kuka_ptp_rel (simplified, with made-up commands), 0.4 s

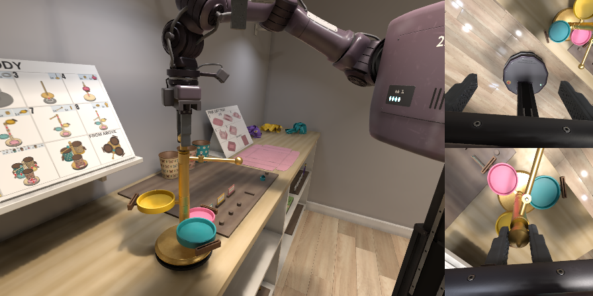R joints 118 14 -123 72 -75 33 129, 581 -116 306, 0 0 -100, -28 96 0, 25. L joints 154 7 -137 79 -79 67 140, 498 118 521, 0 0 -100, 0 -100 0, 110. Torso joints 840. Base. Camera 557 398 443, -12 -95 -29, -99 12 4

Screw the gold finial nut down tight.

R: PTP_REL {A1 -0.24, A2 0.04, A3 0.21, A4 -0.13, A5 -0.20, A6 -0.19, A7 24.96}
R: GRIP(0.3)
L: PTP_REL {A1 -0.08, A2 0.16, A3 0.17, A4 0.16, A5 0.05, A6 -0.22, A7 0.19}
SET_torso({t1 0.8})
